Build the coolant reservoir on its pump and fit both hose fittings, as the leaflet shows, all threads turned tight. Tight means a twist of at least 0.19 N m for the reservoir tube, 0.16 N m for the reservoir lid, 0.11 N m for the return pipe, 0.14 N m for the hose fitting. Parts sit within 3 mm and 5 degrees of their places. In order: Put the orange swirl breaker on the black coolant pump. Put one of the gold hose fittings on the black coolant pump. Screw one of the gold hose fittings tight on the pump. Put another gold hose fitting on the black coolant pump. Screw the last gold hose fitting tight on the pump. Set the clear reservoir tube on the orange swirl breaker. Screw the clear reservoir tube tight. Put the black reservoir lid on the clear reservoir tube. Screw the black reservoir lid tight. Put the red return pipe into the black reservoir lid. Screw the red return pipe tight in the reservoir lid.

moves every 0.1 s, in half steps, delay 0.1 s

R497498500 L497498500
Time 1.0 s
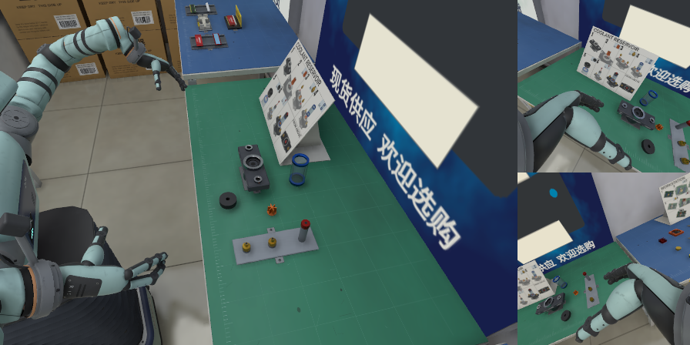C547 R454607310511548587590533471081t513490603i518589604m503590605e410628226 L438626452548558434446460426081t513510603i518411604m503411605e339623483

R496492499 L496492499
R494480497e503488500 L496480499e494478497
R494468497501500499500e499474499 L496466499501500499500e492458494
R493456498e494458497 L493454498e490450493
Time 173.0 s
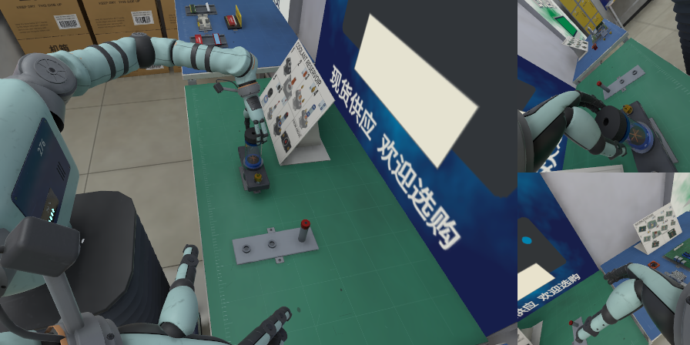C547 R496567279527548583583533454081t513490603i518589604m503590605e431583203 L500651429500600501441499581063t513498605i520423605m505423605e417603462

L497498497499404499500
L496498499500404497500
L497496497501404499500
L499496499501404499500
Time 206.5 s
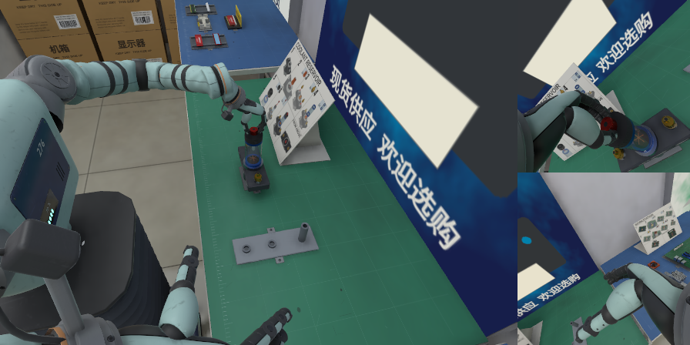C547 R496567279527548583583533454081t513490603i518589604m503590605e431583203 L500647429500600501404500472017t513477604i519446605m505447604e415620457

L497500500499600499500e477498508
L497500500499600499500
L499500501499600499500e520502492
L499500501497598500500
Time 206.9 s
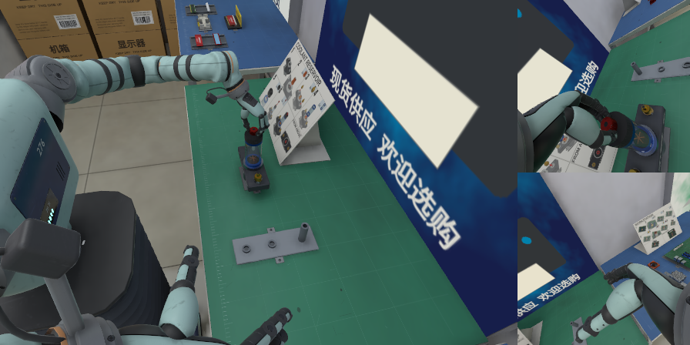C547 R496567279527548583583533454081t513490603i518589604m503590605e431583203 L500647429501600501411500546018t513477604i519446605m506447604e411619460

L499500501499600501500
L499500501500600500500
L499498501500600500500
L499498501500600500500
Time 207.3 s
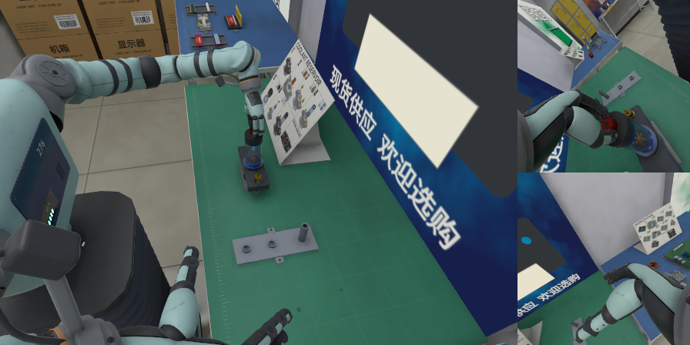C547 R496567278527548583583533454081t513490603i518589604m503590605e431583203 L500647429501600499467501594018t513477604i520446605m506447604e421617456

L499498501500596500500t500489497i499506498m500505498
L497498503500582500500t500496499i500502499m500502499
L497498503500558500500t500501500i500499500m500499500
L497498503501510501500t500502500
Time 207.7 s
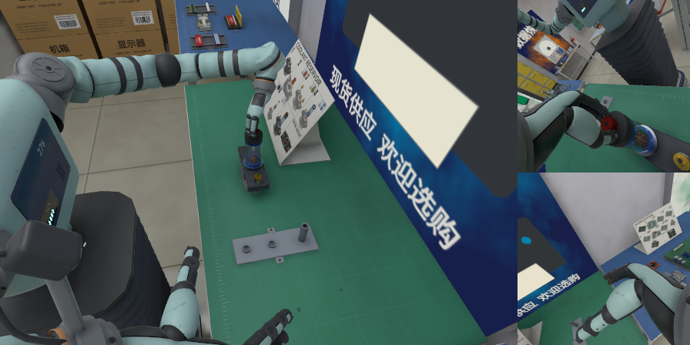C547 R496567278527548583583533454081t513490603i518589604m503590605e431583203 L500647428501600498531502595019t513477604i520445605m506446605e437611448

L497498503503464500500t500502500i500499500m500499500
L496498501501430499500t500503500i500498500m500498500e447536529
L496496501500408500500t500505500i500495500m500495500
L497496503499398499500t500504500i500495500m500494500
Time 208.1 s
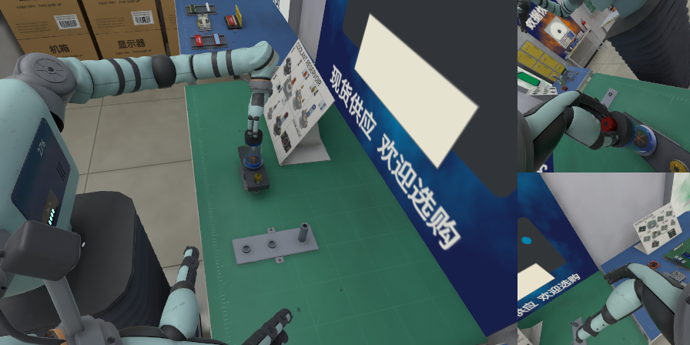C547 R496567279527548583583533454081t513490603i518589604m503590605e431583203 L500647429500600500498500600024t513480604i520443605m506444605e433613450

L499496501499396499500
L499496499499396499500e427518529
L499496499500398497500
L499496499500398497500e453502518
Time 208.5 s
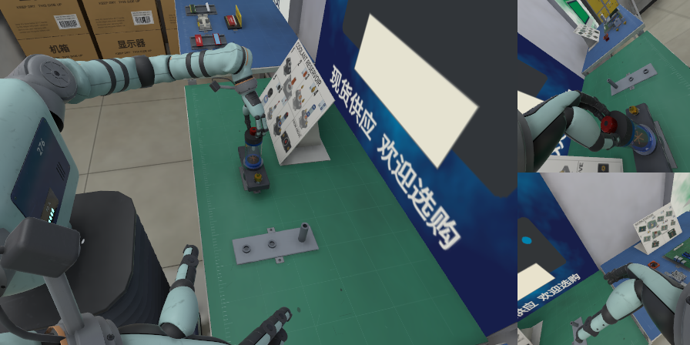C547 R496567279527548583583533454081t513490603i518589604m503590605e431583203 L500647429500600501428500570032t513483604i520439605m506438605e417618458

L499496499500398497500m499500500
L499496499500398497500
L499498499500398497500e516504493
L499496499500398497500
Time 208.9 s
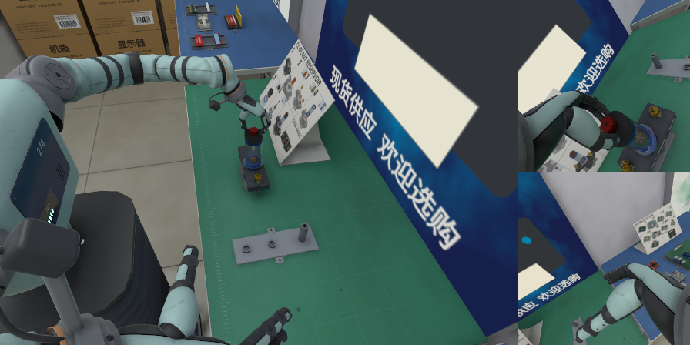C547 R496567279527548583583533454081t513490603i518589604m503590605e431583203 L500647429500600501400500500032t513483604i520438605m505438605e410617460

L500496497501396499500
L500496500501396499500
L500494500501400499500t500497500i500503500m500502500
L499494499503414500500t500495500i500505500m500504500
